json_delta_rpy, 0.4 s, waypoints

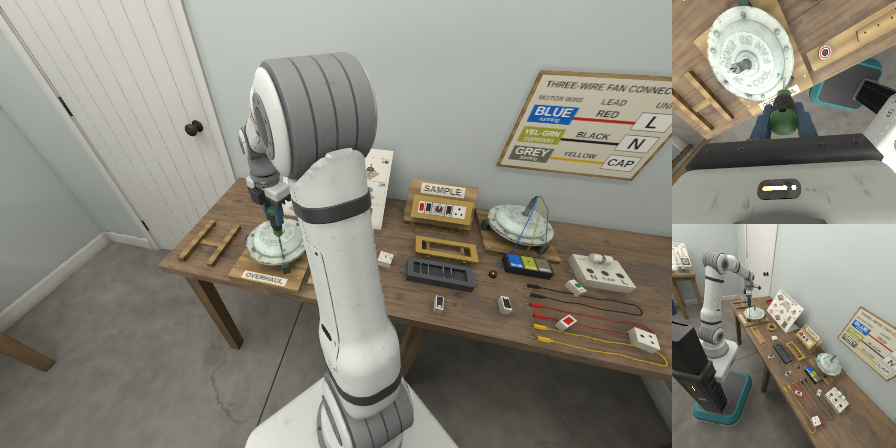R 538 -70 225, 1 0 -100, -95 -31 0, 31. Base. Head -35 43. Camera -8 103 706, 60 -42 -68, -57 -82 0

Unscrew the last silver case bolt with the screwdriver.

{"arm": {"position": {"x": 1.3, "y": -1.3, "z": -2.7}, "rotation": {"roll": 0.6, "pitch": 0.2, "yaw": -49.4}, "grip": 0.20}, "base": {"forward": 0.3, "left": 0.0, "turn_left": 0.0}}
